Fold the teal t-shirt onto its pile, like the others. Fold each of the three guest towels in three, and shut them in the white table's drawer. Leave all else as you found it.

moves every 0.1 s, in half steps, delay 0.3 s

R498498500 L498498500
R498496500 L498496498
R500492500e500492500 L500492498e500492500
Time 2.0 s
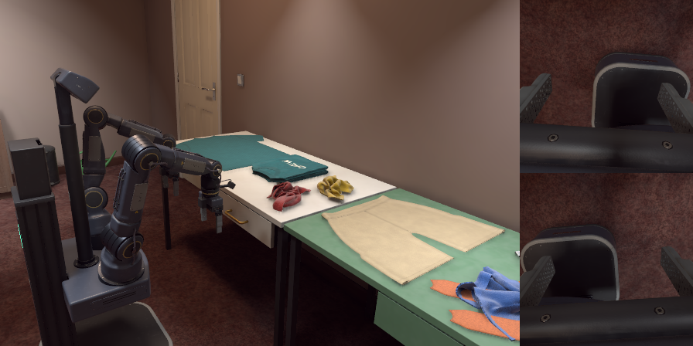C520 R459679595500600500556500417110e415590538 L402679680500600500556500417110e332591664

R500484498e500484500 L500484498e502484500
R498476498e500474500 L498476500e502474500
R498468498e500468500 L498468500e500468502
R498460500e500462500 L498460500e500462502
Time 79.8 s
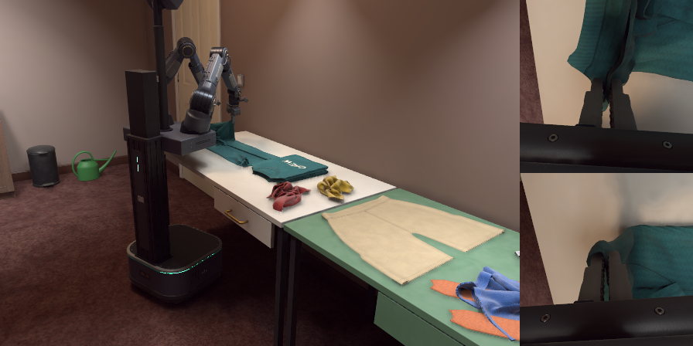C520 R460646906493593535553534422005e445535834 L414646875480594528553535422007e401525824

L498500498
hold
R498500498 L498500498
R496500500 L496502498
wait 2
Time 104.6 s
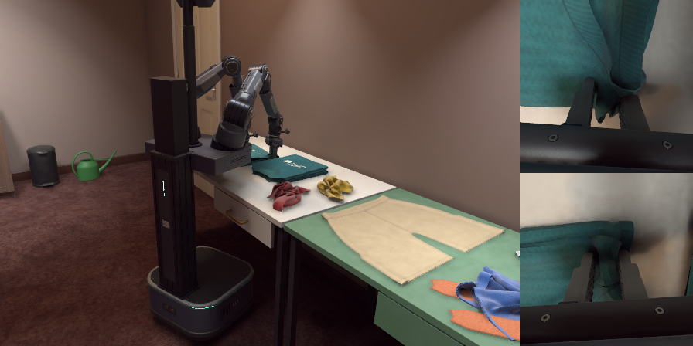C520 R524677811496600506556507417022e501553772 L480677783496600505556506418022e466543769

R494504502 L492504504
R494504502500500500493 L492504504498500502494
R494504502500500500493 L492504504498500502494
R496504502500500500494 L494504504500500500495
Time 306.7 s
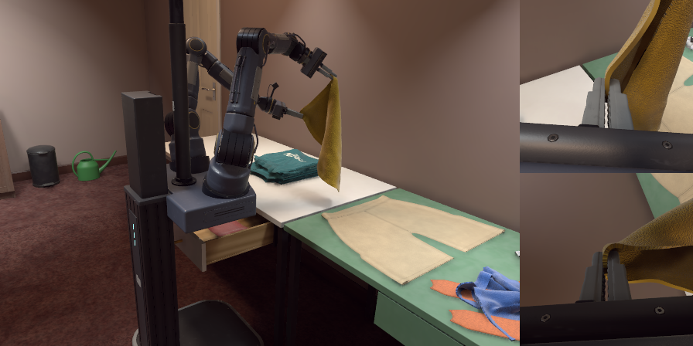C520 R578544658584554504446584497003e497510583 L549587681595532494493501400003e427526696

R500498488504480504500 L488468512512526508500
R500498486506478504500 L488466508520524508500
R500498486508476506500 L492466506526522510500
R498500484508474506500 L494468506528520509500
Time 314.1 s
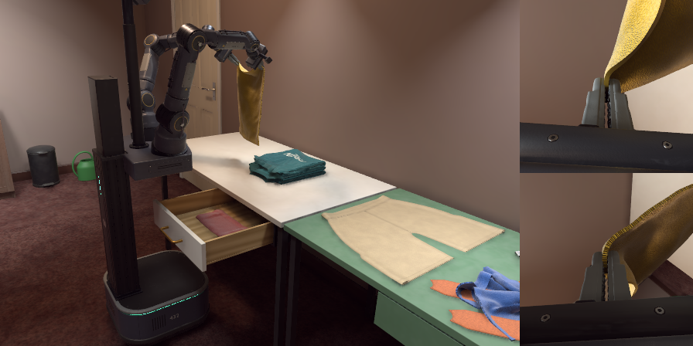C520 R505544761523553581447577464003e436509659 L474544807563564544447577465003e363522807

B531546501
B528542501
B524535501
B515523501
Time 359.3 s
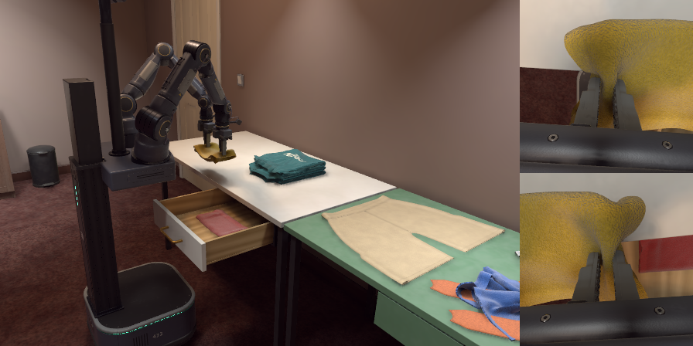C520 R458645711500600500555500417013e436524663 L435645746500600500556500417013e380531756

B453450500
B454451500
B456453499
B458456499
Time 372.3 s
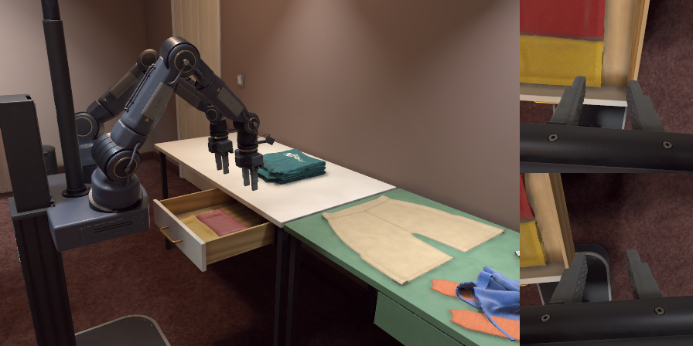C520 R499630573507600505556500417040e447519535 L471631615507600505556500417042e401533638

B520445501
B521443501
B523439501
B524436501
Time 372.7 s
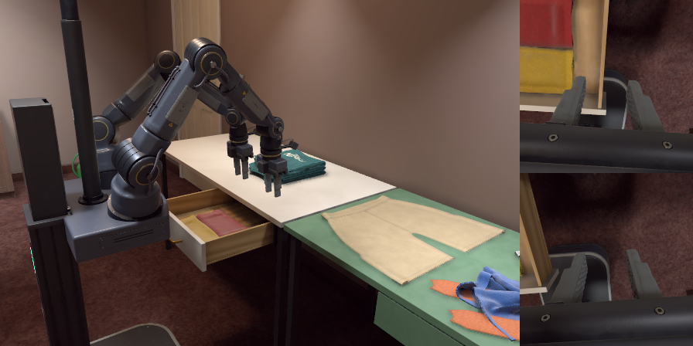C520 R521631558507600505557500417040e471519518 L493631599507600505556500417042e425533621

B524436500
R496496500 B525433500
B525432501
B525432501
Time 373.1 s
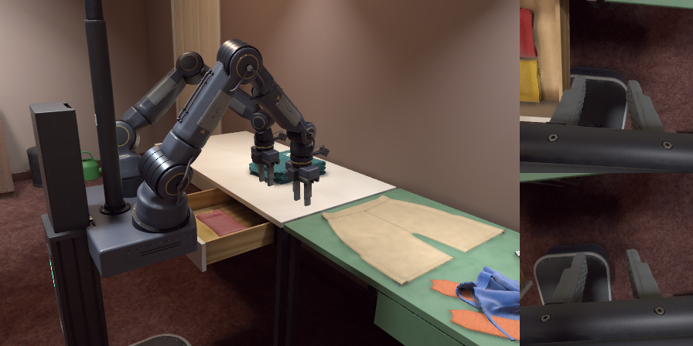C520 R545631541507600505557500418040e495519501 L517631583507600505556500417042e449533604

B526430501
B526432501
B526431501
B525431501
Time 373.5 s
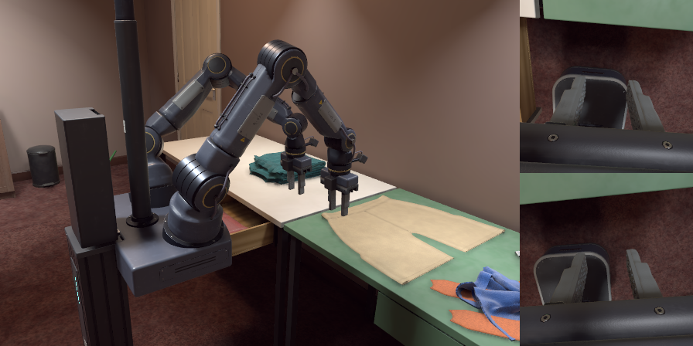C520 R571630522507600505557500418040e522519483 L543631564507600505557500418042e475533585

B525432501
B524435500
B524436500
B524435501
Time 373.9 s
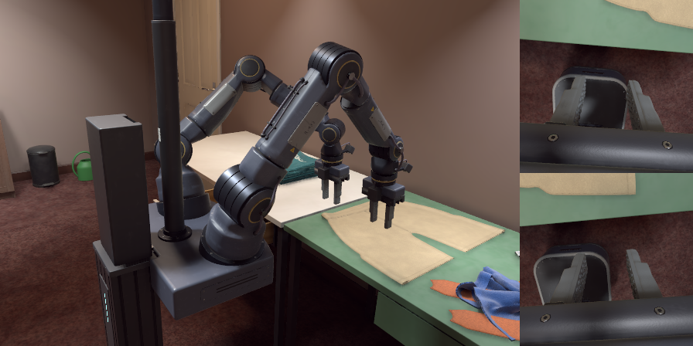C520 R598630504507600505557500418040e548519464 L569631545507600505557500418042e501533567

B523438501
B522440501
B521444501
B520446501
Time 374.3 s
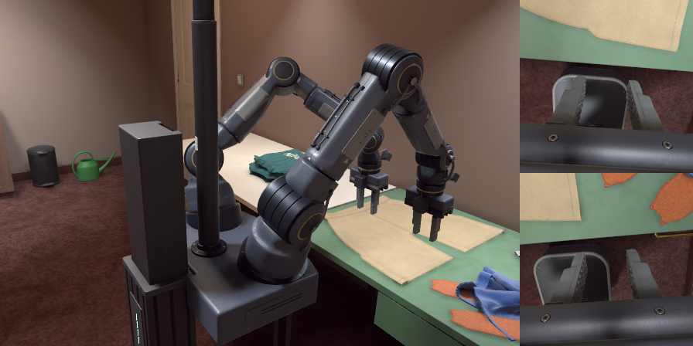C520 R619630489507600505557500418040e567519451 L591631530507600505557500418042e519533554

B519450500
B518452500
B516457500
B515460501
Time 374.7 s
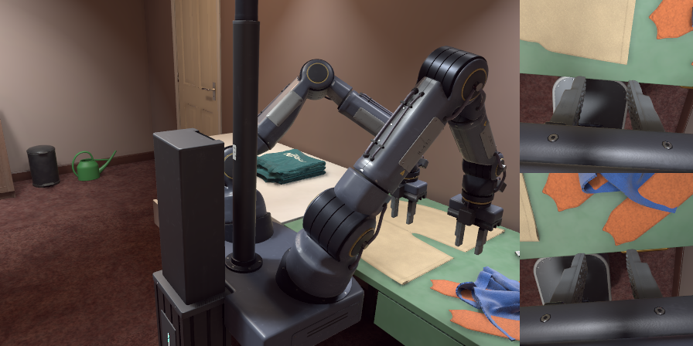C520 R643630472507600505557500418040e594519432 L614630514507600505557500418042e546533535

B514464501
B512468500
B510473500
B508477500
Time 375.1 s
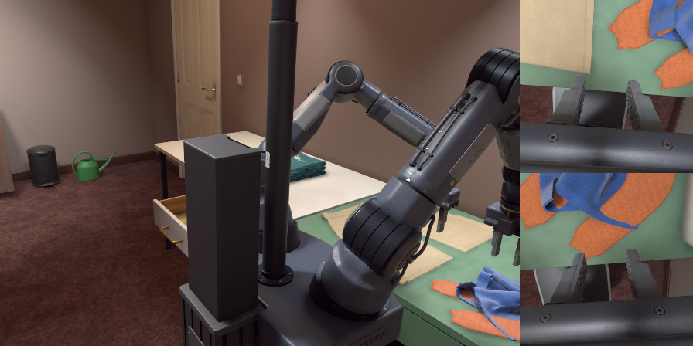C520 R657630463507600505558500418040e606519424 L628630504507600505557500418042e558533526

B507481500
B505486500
B503491501
hold
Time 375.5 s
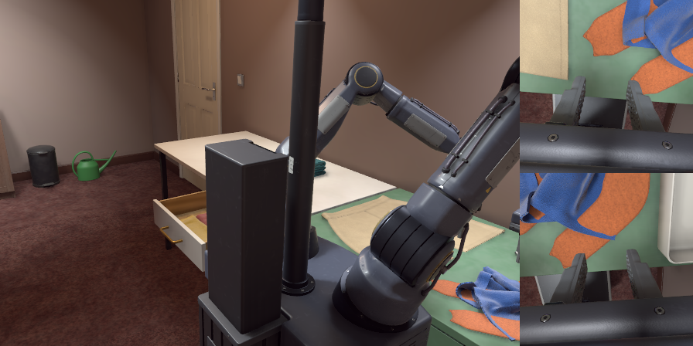C520 R668630455507600505558500418040e618519415 L639631496507600505557500418042e571533517

hold
R486498482500502500500 L502504490506504504497
R477498460 L510512480512510510500
R473498446500504502500 L513518472514514512500
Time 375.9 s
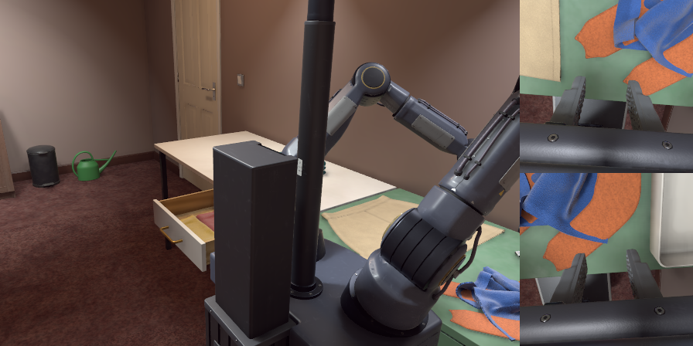C520 R670630454507600505558500418040e620519413 L641630495507600505558500418042e573533516

R469496445498504502500 L514520474516514514500
R467494445498504502500 L512524476518514514496
R465494443498504502500 L512530478518516516494
R463496441498504502500 L510534482520518516500
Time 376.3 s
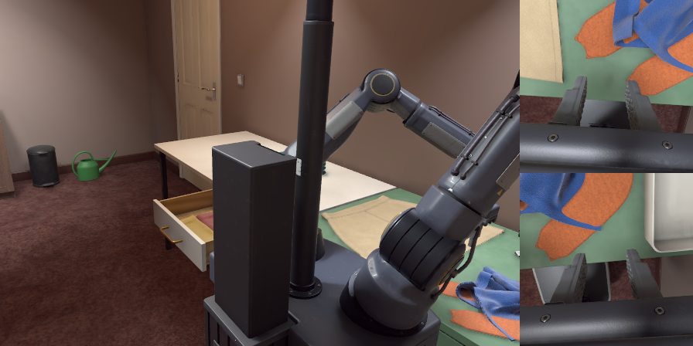C520 R665630445506600505556500417040e618517409 L643634491500599513551511415039e578536510

R463496445498504502500 L508536486520516516500
R461496445498506502500 L508540490520518514500
R463496447 L508542496522518512495
R465494451500504500500 L512544502524518508500
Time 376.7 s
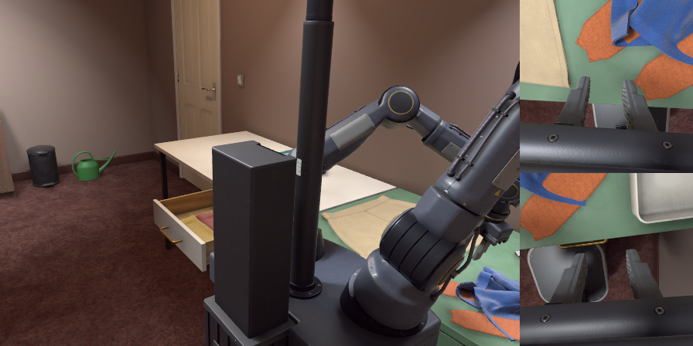C520 R657629431505600503553500415040e610513399 L646642486490595530536532412033e590548496

R465494455500506500500 L516548506524520506500
R467496459 L518548512522518504500
R469496463498504500500 L522550514522516504496
R473494468 L520546516520516504500
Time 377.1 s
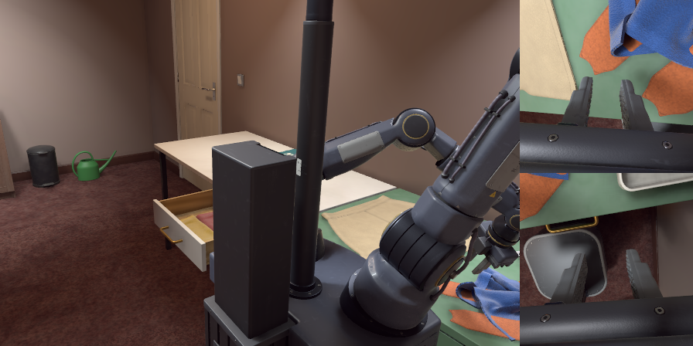C520 R649629420505600503550500413040e603510391 L650652486489587548521549415028e595559485

R478494474500502500500 L516540514516514504500
R484496484500502500500 L508522508510508502500
L502506504
hold
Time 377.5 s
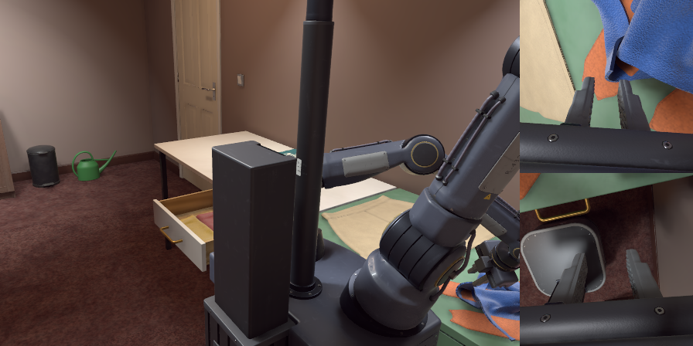C520 R644628413505600503548500412040e597510385 L654662488492579561509562422024e599572477

hold
L496504504
L494510508
L494514514
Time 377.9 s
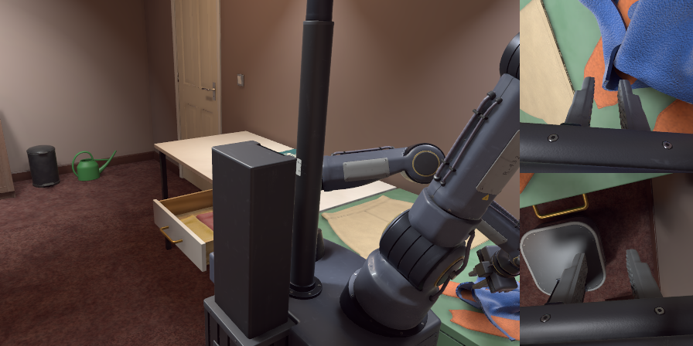C520 R643628412505600502547500412040e596509385 L655663489493577563508563423024e599574477

L494516514
L494516514
L496514514
L496514514
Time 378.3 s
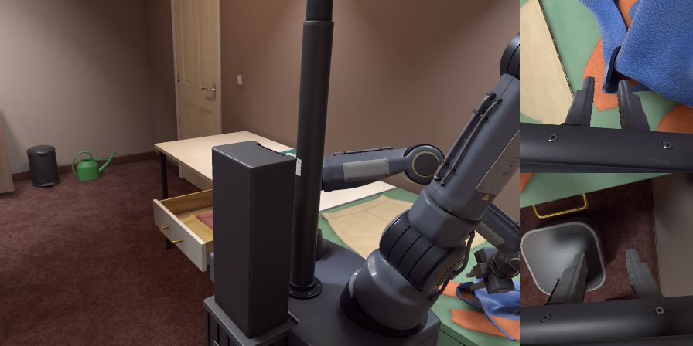C520 R643628412505600502547500412040e596509385 L654666491493577563508563423024e599575478

L496512512
hold
hold
hold
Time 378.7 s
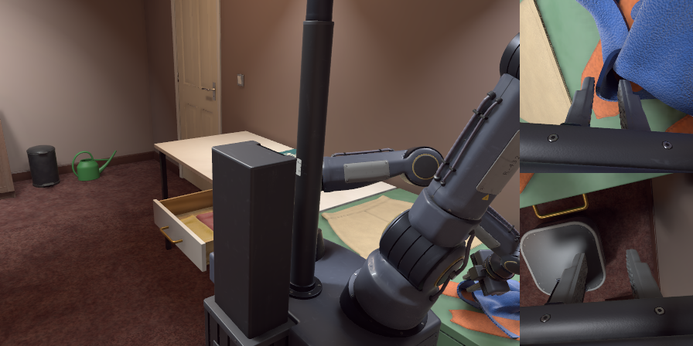C520 R643628412505600502547500412040e596509385 L654669494493577563508563423024e600576479

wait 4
L498498500500500500492
L498498500500500500485
L498500500
L498500502500500500492
hold
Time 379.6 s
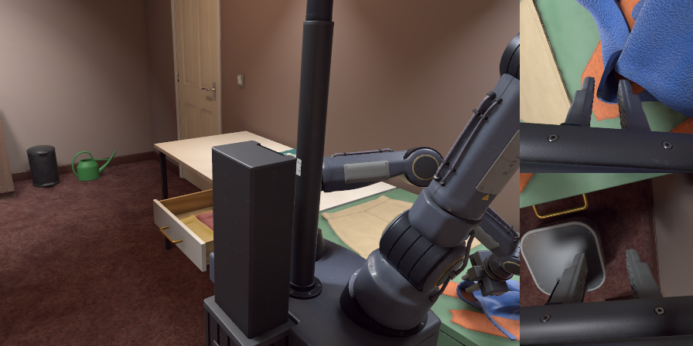C520 R643628412505600502547500412040e596509385 L654670494493577563508563423023e600577479

L498498502500500498495
hold
L498498500500500500500
hold
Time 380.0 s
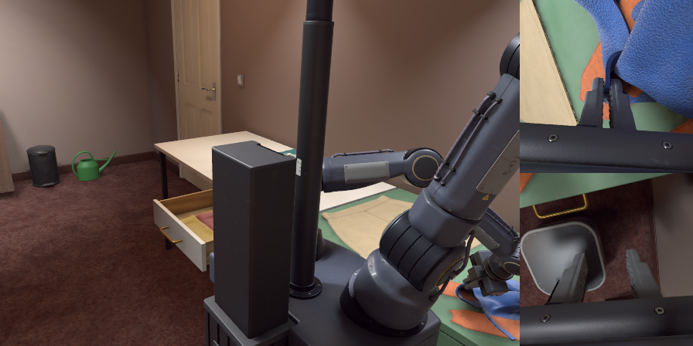C520 R643628412505600502547500412040e596509385 L654670494493577563508563423003e600577479

hold
L496488502
L494476502e498482510
L494468502
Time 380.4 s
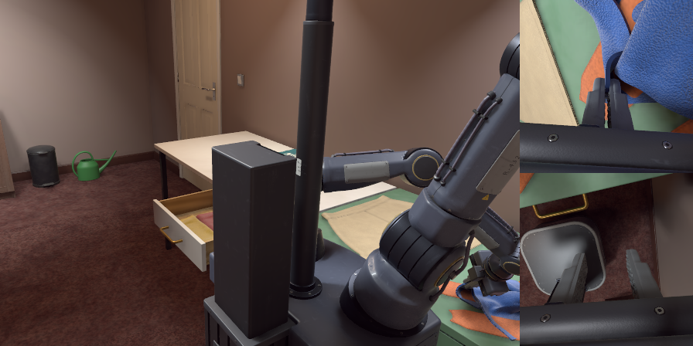C520 R643628412505600502547500412040e596509385 L654670494493577563508563423003e600577479

L494468504
L496466504
L494462504
L494462504502500500500
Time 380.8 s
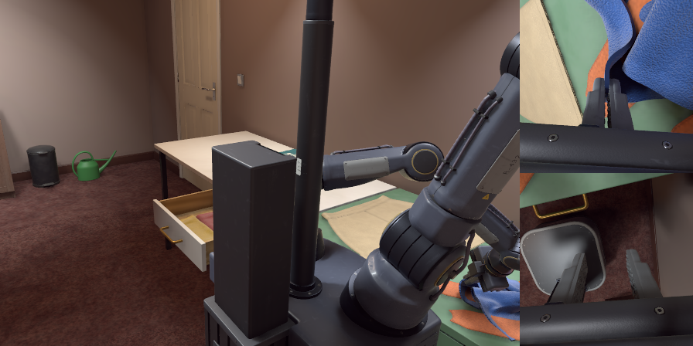C520 R643628412505600502547500412040e596509385 L654666495493577563508563423003e599573481

L494460504
L496458504502500500500
L496458504502500502500
L498456504504500502500
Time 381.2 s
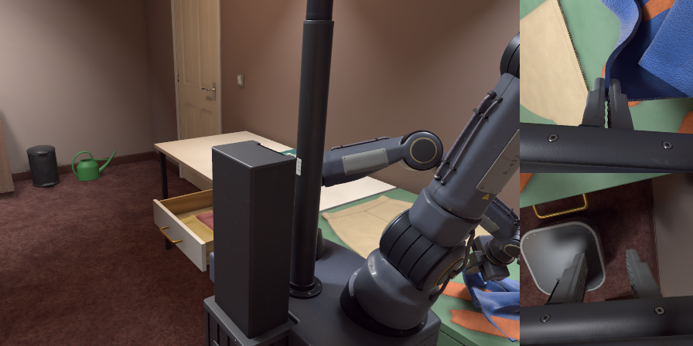C520 R643628412505600502547500412040e597509385 L653658496493577563508564423003e598567482

L498456504504500500500
L498458506504500500500
L496458506504500500500
L498458506504502500500
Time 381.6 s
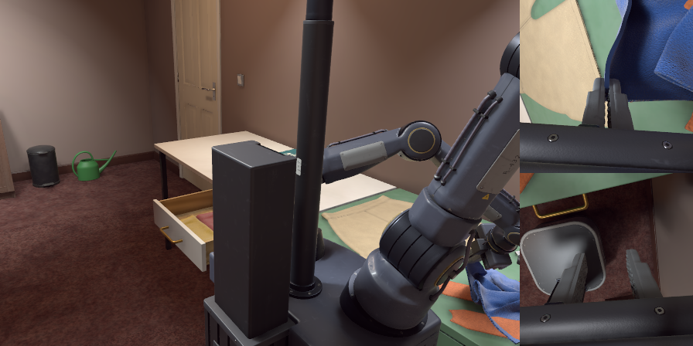C520 R643628412505600502547500412040e596509385 L653649497493576565508565424003e596561482

L498458506
L500462506502500500500
L500462506504500500500
L500464506
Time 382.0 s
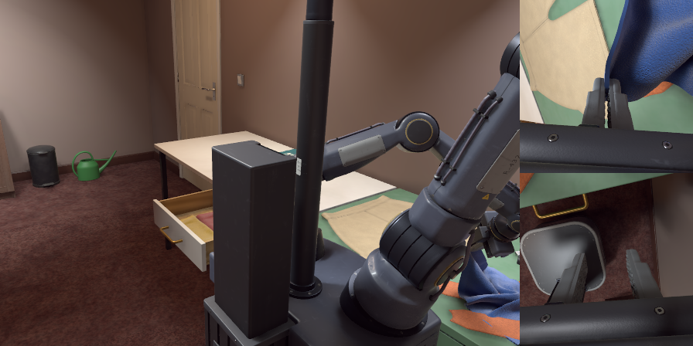C520 R643628412505600502547500412040e596509385 L653639498493574567507567426003e594554482

L500466504504500500500e494492506
L500468504
L498474504502500500500
L498484502
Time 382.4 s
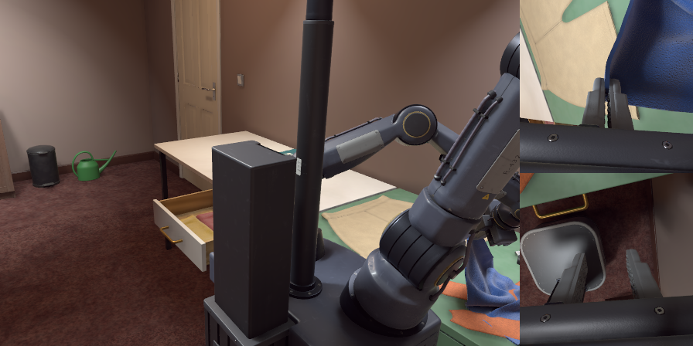C520 R643628412505600502547500412040e596509385 L654631499494573568507569428003e592551483

hold
hold
hold
hold
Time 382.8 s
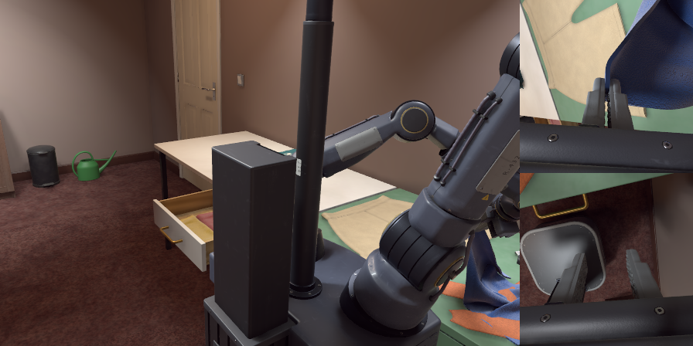C520 R643628412505600502547500412040e596510385 L654627499493572569507570428003e591550483

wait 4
R500498510504500496500 L500476504502502500500
R502498518506498490500 L502454510
R500496522508496486500 L502442512502500500500
R500494526508496486500 L502442512504500500500
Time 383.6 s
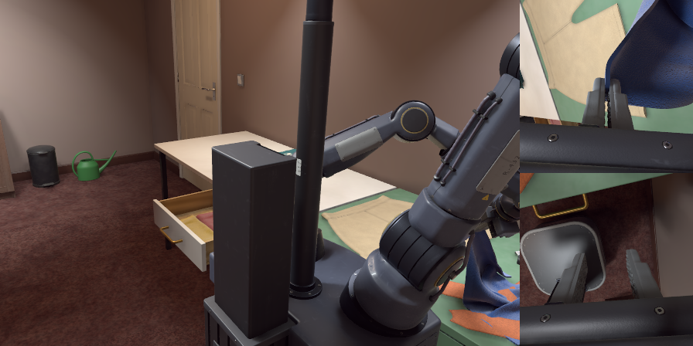C520 R643628412505600503547500412040e596510385 L654627499493572569507570429003e591550483

R501494530508496486500 L504438512506502500500
R501492536510496484500 L504436514
R499492538510496484500 L504434514504500500500
R497490540510496484500 L502434514506500500500
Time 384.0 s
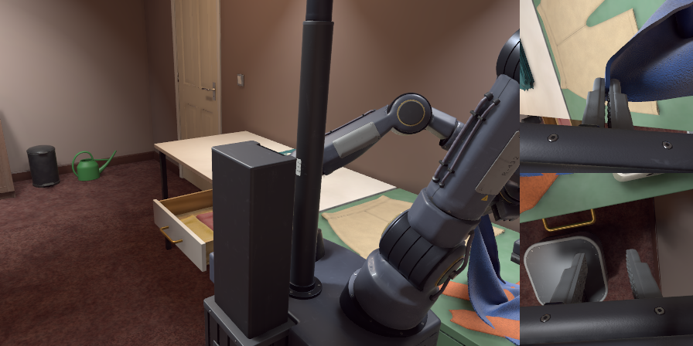C520 R644627417515599508549500413040e595509383 L655614502494570571506571430003e589546483

R495490546510496482500 L502434516506502500500
R495490548512498482503 L502434516504502500500
R495488548512498482500 L502438516504502502500
R493488548512500482500 L500444514506502500500
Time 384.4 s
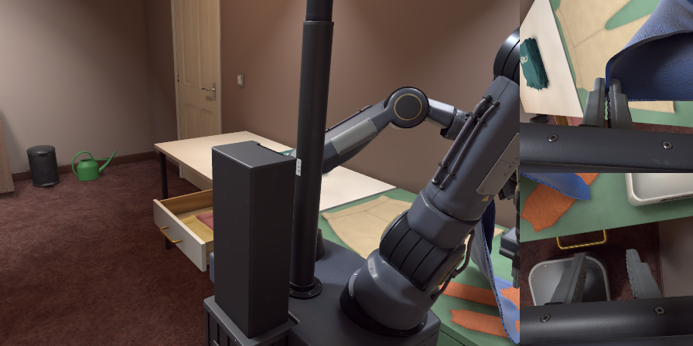C520 R645626426526595516552500415040e593509382 L657600505495568573505573432003e587542483

R491486552512500482500 L498446514506500500500
R489484556512500482500 L498446514506500500500
R489484556514500482500 L500448514506502500500
R485480566516500478500 L500442516506502500500
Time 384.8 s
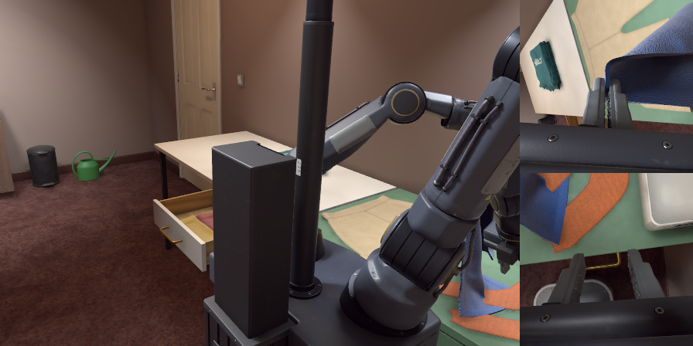C520 R643623438540588525553500415043e594509384 L658586508495565576504576435003e585539483

R483474578516502476500 L498438518506502500500
R482472586518502476503 L496438520506502500500
R480472588518500476500 L496438520506502500500
R480472584516500476500 L496444520506502500500
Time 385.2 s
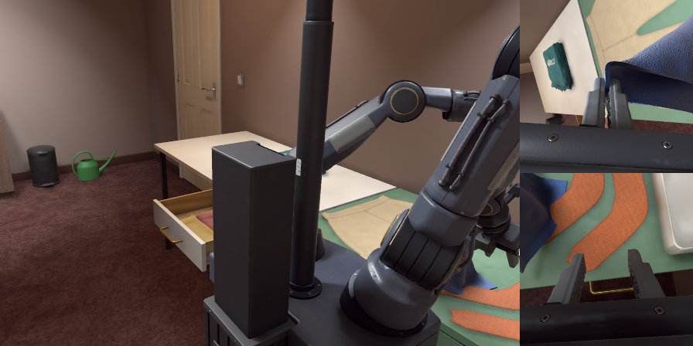C520 R641619453554578533553499415043e597508392 L658574512496562578503578438003e584538482

R481474578516502476504e508504590 L496450520506502500500
R481476576514506476500 L496452522506502500500
R481478572512508478500 L494458522506502500500
R481480568512510480500 L494462522
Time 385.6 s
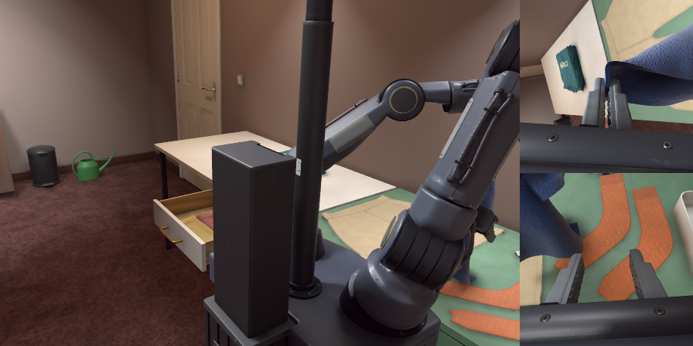C520 R637614471567562541552500415047e601509409 L659562516497559581502581441003e583537482

R481480566512510480500 L494462520504500500500
R483478566510508480500 L494466522504500500500
R483480562508508482500 L494468520504500500500
R489486540506506488500 L494478512
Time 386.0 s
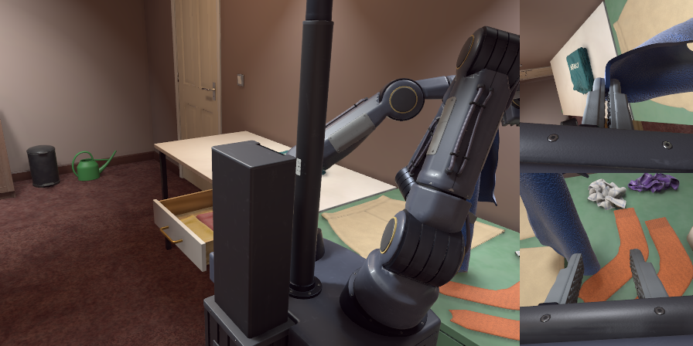C520 R634610485577549540547499412047e600511425 L658554520498557582502582443003e583537482

R494494514 L496492504e502504512
Le502504516
R496496508502500498500 L498496502502500500500
R491490532506504490500 L496486510
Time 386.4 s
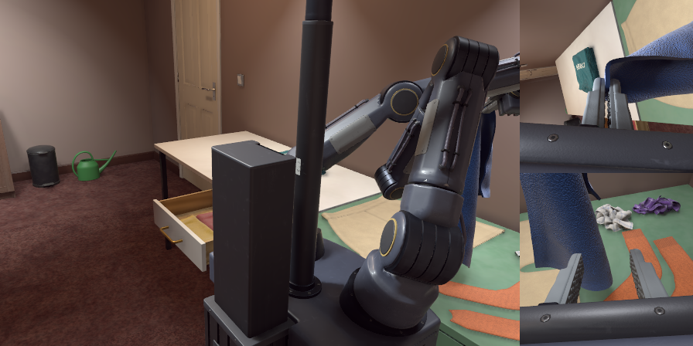C520 R632607496584538539542499409047e595515439 L658549524498556583502583444003e584538484

R487488542506506488500 L494480514504502500500e502504512
R490492526504504492500 Le502504516
L496496502
Le506508512
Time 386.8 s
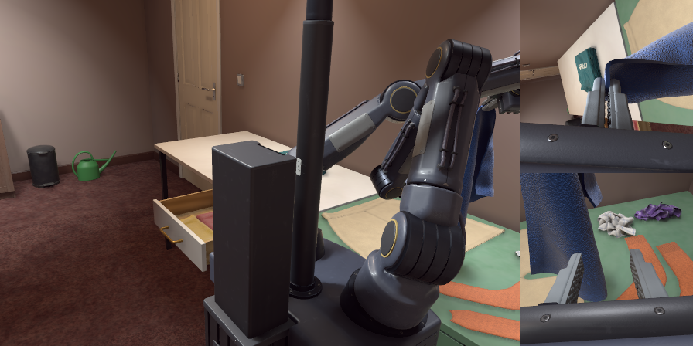C520 R631605501587532537540499408047e593518445 L657547526498555584501584445003e585539486

hold
Le506510512
R496498502500500500503 L496498502
R492492520502504494500 L494492508
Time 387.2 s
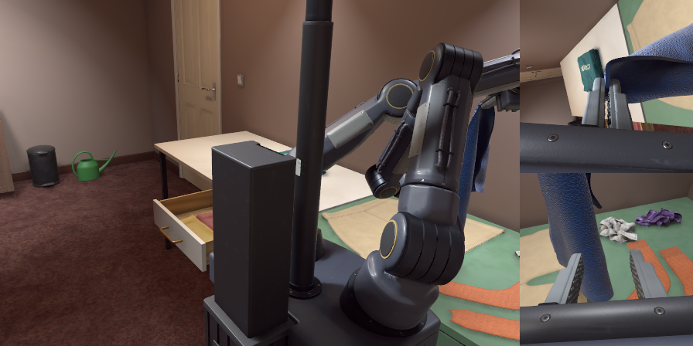C520 R631605502588531537539499408047e592518446 L657546526498554584501584446003e585540488

R489488538506506488500 L494484512502500500500
R491490530504504490500e499518532 L494486510
R496496510e528514511
Re546514501 L498498498
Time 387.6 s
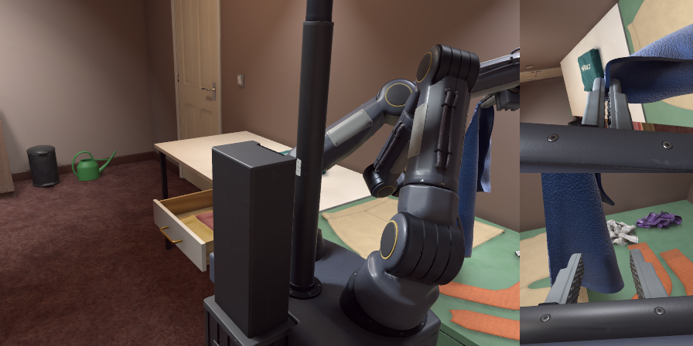C520 R629604507590526536537500407047e590520450 L657545528498554584501584446003e585540490

Re550518499
R496496504502500498500e542520505 L496496500
R490492522504504494500e516524522 L494492506502500500500
R489490532506504490500e503526530 L494490510
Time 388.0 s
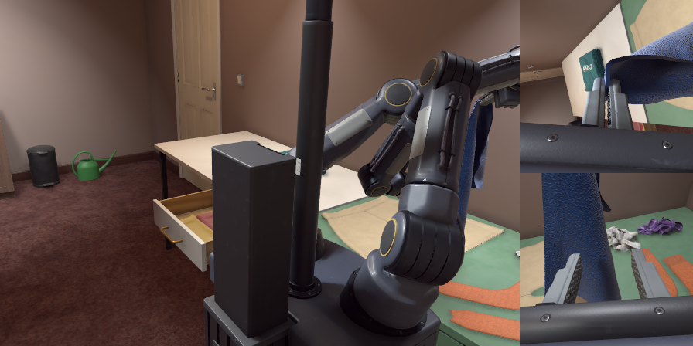C520 R629603508590525535537499407050e598523451 L657544528498554584501584446003e585540490

R492494520e500518520 L494494508
R498496504e502506506
R498498498
hold
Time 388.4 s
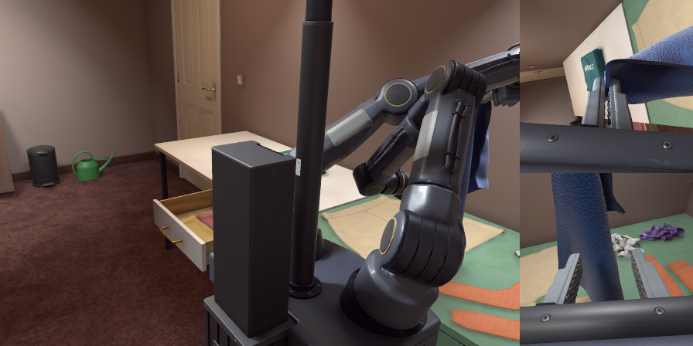C520 R628602513592519534535500406050e600528455 L657543530498553585501585447003e585540491

hold
hold
R500498498
L496500498
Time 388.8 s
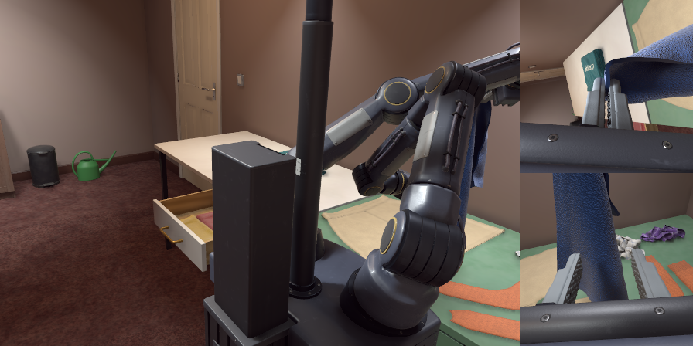C520 R628602513592519534535500406050e601528455 L657543530498553585501585447003e585540491

R500500498
hold
hold
hold
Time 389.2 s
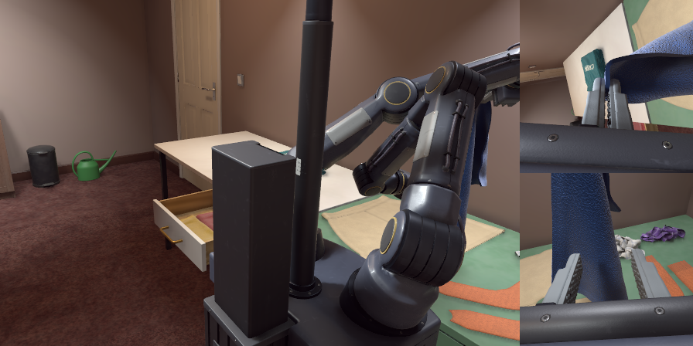C520 R628602513592519534535500406050e601527455 L656543530498553585501585447003e585539491

hold
hold
hold
hold
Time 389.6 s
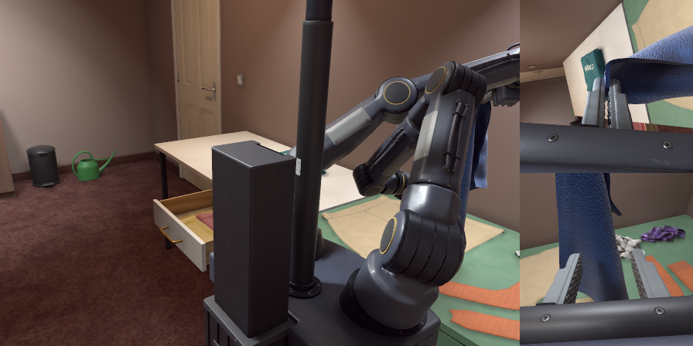C520 R628602513592519534535500406050e601528455 L656543530498553585501585447003e585539491

L498498498
hold
hold
hold
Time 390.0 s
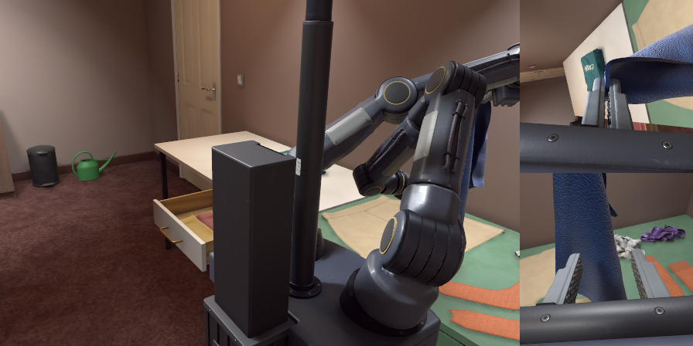C520 R628602513592519534535500406050e601528455 L656543530498553585501585447003e585539491

hold
hold
hold
hold
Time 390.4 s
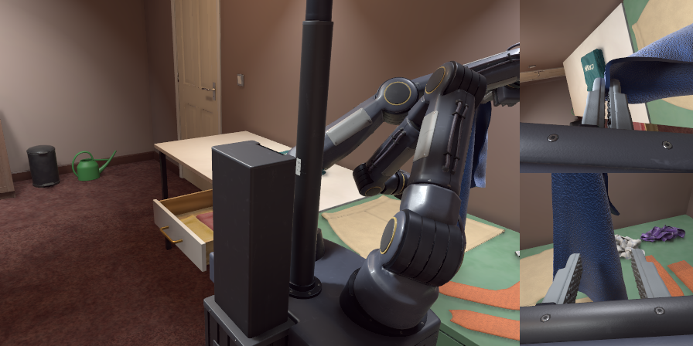C520 R628602513592519534535500406050e601528455 L657543530498553585501585447003e585540491

hold
hold
hold
hold
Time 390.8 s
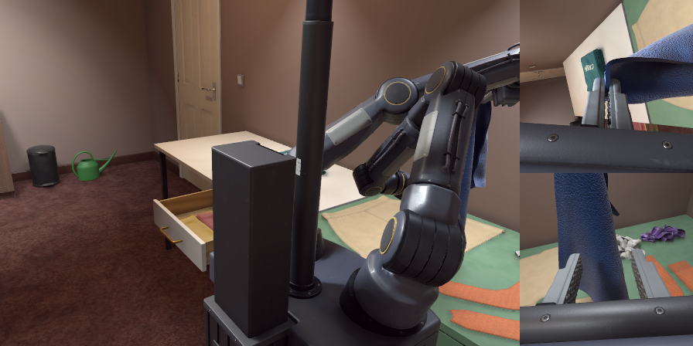C520 R628602513592519534535500406050e601528455 L657543530498553585501585447003e585540491

hold
hold
hold
hold
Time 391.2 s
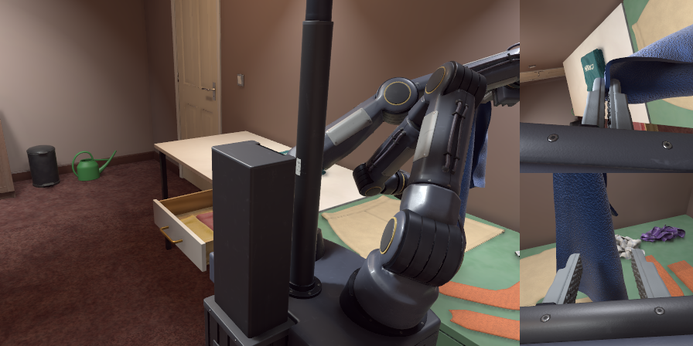C520 R628602513592519534535500406050e601528455 L657543530498553585501585447003e585540491

hold
hold
hold
hold
